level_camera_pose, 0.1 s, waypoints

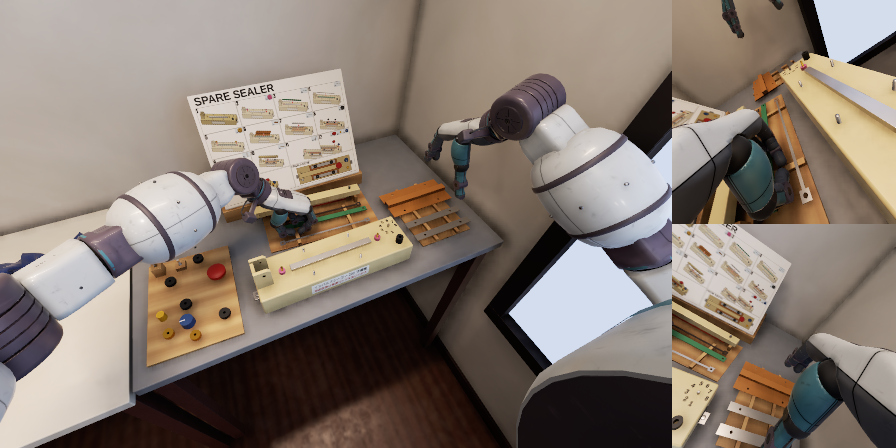R 262 476 589, 0 100 0, -26 0 97, 119, tips 21 -14 152, 30 130 154, 6 130 155. L -109 668 560, 1 100 -1, -91 0 -41, 0, tips 24 -44 134, 27 -68 136, 9 -55 86. Base. Head -24 48. Camera 1497, 0 75 66, 100 0 0
R566619397500600500474500597119t500500500i500500500m500500500 L473667390501600499409500459000t500500500i500500500m500500500 B500500500 E500500

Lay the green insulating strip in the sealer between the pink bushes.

R565619397 L472667391500600499409500459000t501491496i501508496m500500499
